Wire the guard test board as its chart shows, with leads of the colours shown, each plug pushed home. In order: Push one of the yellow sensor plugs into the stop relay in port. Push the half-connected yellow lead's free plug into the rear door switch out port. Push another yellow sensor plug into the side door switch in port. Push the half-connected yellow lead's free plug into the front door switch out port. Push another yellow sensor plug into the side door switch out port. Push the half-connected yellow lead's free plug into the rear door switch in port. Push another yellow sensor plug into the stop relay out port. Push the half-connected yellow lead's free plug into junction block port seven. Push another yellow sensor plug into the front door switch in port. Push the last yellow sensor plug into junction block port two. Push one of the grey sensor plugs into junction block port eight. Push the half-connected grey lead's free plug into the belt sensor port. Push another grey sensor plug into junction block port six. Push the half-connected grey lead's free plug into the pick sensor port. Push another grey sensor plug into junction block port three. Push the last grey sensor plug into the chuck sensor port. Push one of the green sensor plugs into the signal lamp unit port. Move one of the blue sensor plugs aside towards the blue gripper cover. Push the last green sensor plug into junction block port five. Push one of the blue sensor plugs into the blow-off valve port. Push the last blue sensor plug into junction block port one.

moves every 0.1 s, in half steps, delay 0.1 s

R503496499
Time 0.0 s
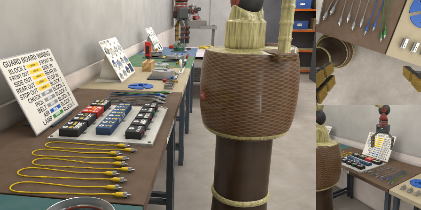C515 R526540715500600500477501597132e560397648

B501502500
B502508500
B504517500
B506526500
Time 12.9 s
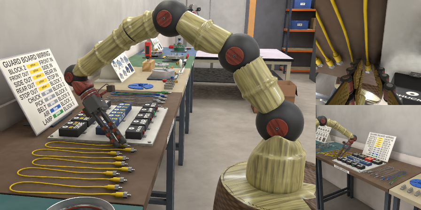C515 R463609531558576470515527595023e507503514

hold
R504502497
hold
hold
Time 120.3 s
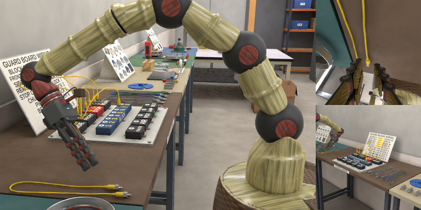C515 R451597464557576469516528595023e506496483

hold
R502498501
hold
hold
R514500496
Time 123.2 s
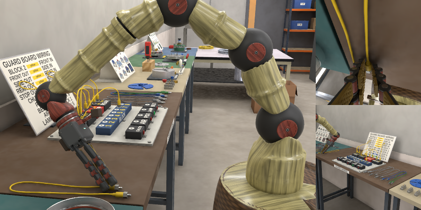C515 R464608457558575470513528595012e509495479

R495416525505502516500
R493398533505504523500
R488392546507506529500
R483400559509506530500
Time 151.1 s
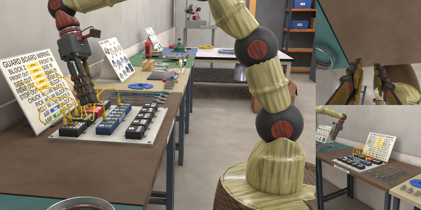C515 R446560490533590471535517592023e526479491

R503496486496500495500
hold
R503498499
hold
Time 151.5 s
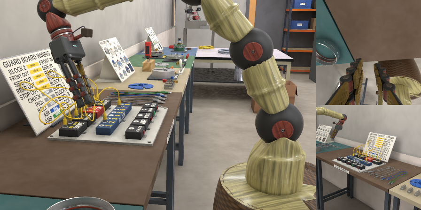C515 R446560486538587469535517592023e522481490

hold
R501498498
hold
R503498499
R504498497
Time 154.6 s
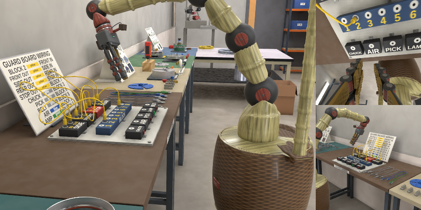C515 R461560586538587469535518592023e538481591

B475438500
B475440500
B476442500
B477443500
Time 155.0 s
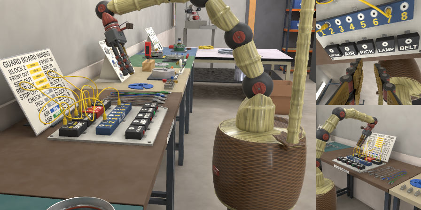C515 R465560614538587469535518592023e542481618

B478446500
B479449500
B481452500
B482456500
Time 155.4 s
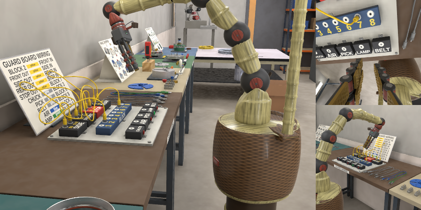C515 R469560638538587469535518592023e546481642

B483460500
B485464500
B487468500
B489472500
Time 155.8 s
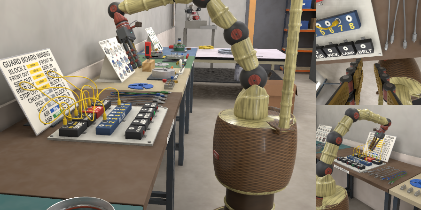C515 R472560655538587469535518592023e549481660

B491477500
B493482500
B495487500
B497491500
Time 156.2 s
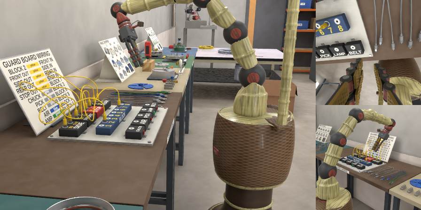C515 R474560666538587469535518592023e550481670

hold
hold
hold
R504522505496500498500
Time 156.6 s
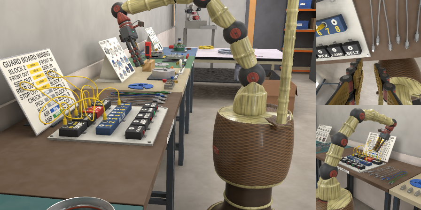C515 R474560668538587469535518592023e550481673

R505552512494498494500
R503586515489498492500
R502600517487496491500
R506610519487496491500
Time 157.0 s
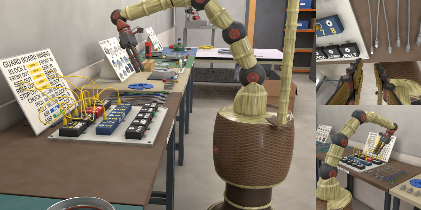C515 R474570670541584465535520591023e546485675

R506606519487496491500
R506590515489498492500
R503568511492498493500
R504536505
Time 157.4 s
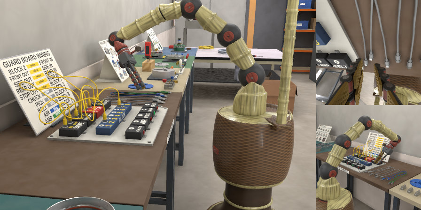C515 R475592674548577459535526590023e535496680

hold
hold
hold
hold
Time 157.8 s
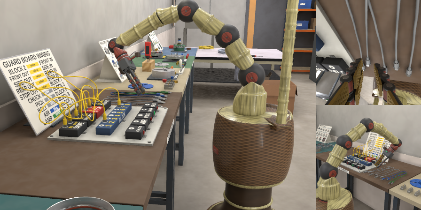C515 R475597674550576458535527590023e533498682

hold
R502496501
hold
hold
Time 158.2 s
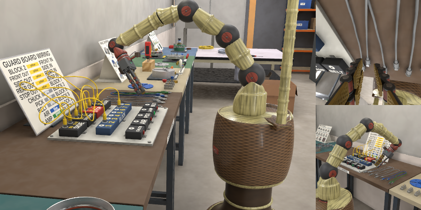C515 R475597675550576458535527590023e533498682

R503496499
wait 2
R512500495
R523504487
R537508479
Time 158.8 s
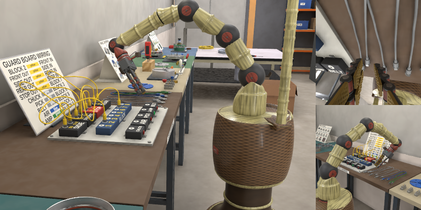C515 R476597674549576458535527590023e534498682

R544512474
R544520474498502499500
R539526476
R524528481
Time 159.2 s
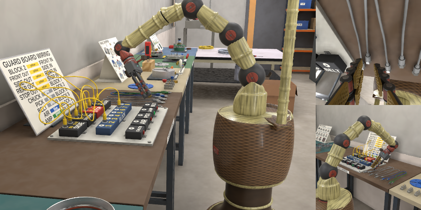C515 R484601670549576457535528589023e538494679

R509524487
R503520490
R502518492
R501512494
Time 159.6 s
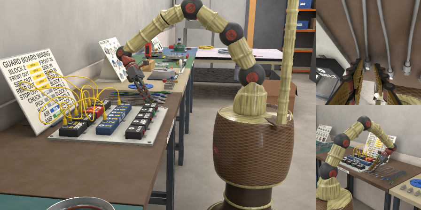C515 R486607667550575457536528589023e537495679

R502508496
R501504498
hold
hold
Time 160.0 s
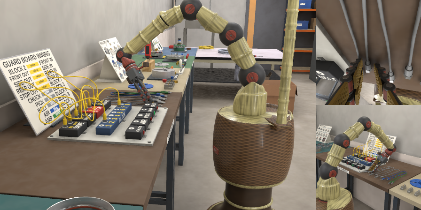C515 R486608667550575457535528589023e537496679

R501502498502500501476
hold
hold
hold
hold
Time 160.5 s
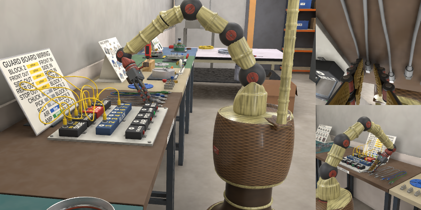C515 R486608666549575457535528589020e536496679

hold
hold
hold
hold
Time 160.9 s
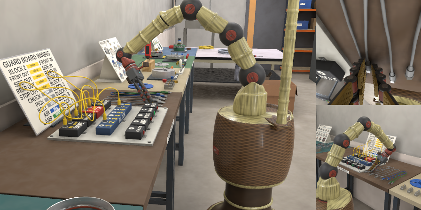C515 R485608666549575456535529589012e536496679

hold
hold
R503480499504500502500
R501458498505502507500
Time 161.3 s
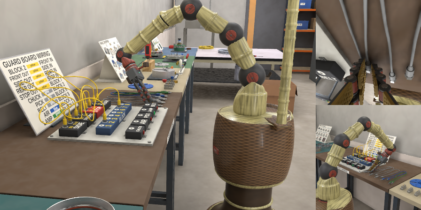C515 R485608666549575456535529589012e537496679

R501440494507504520500
R502438492509504533500
R501440487513504539500
R496442486513504539500
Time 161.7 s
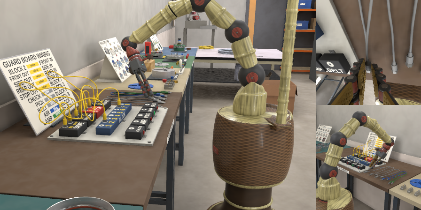C515 R485597665535585460533529590012e548486676

R491446484514504537500
R487450482514504537500
R486454476514504537500
R484458475513504539500
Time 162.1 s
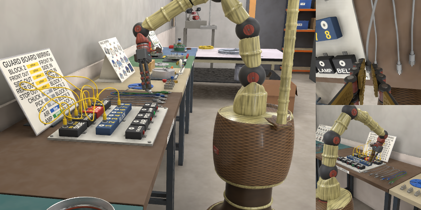C515 R483587662510594468527528592012e567475670

R481462472515504540500
R478468470516504538500
R474474468516504538500
R471480466516506538500
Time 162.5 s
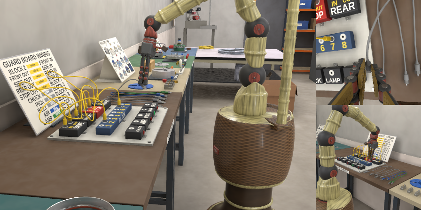C515 R478581656483596479523525594012e583469665

R471486466516506538500
R471490466516504536500
R473494467517504535500
R473494469517504532500
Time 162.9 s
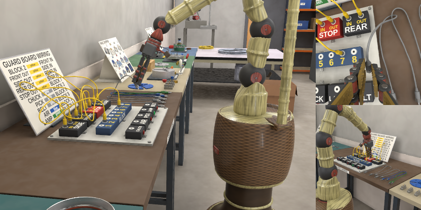C515 R472579649458590491520519596012e593468662

R479496475512504527500
R483496481509502521500
R485496485508502518500
R487498486509502516500
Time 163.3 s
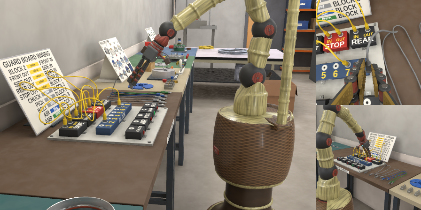C515 R467578643443582500519514597012e596468660

R489498487507502516500
R487498486507502516500
R489500487507502516500
R487502486507502516500
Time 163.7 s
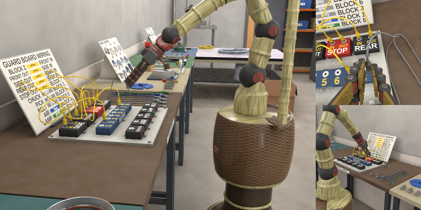C515 R464579640434575505519510598012e597471659

R487504486509502516500
R485506485510504519500
R482514483510504519500
R483524481510504519500
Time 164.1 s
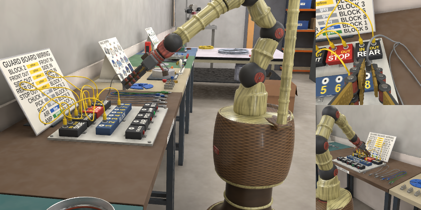C515 R461581637426566512521506598012e598480658

R486538488507502513500e477544487
R492544493
R497530501
hold
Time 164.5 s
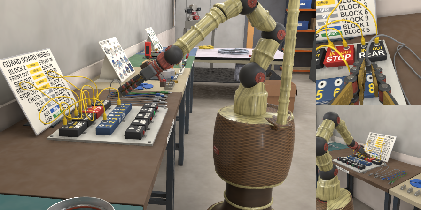C515 R458589634422560515521503598012e594489656

R504496502
hold
hold
hold
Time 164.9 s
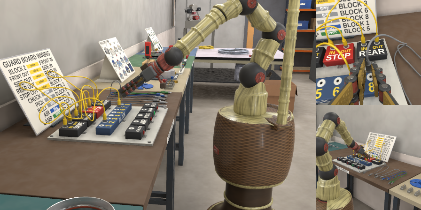C515 R458589634422560515521504598012e594490656

R500498504
hold
R502496505
hold
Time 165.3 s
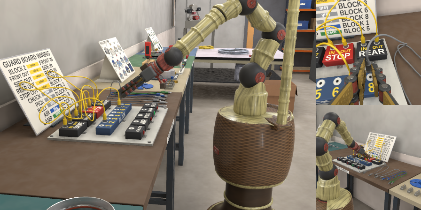C515 R458589634422560515521504598012e594490656

hold
hold
R504512502499500502500
R504524502
R504524502
